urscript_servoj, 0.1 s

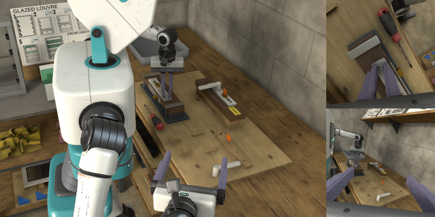R joints -23 33 66 125 -42 93 -49, 266 -304 311, 42 90 -7, 91 -42 5, 128. L joints 92 83 -93 129 89 -89 123, 331 349 99, 0 1 -100, -98 20 0, 15. Torso joints 359. Base. Camera 48 -974 933, 16 81 -56, 98 -20 0
servoj([-0.3985, 0.5826, 1.1543, 2.1811, -0.7254, 1.6267, -0.8573]) # right
rq_move(0) # right
servoj([1.5987, 1.4541, -1.6235, 2.2450, 1.5533, -1.5545, 2.1555]) # left
rq_move(226) # left
set_torso([0.359])
set_base([0.000, 0.000, 0.0000])

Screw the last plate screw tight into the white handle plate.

servoj([1.5989, 1.4540, -1.6234, 2.2451, 1.5532, -1.5545, 2.1542]) # left
rq_move(255) # left
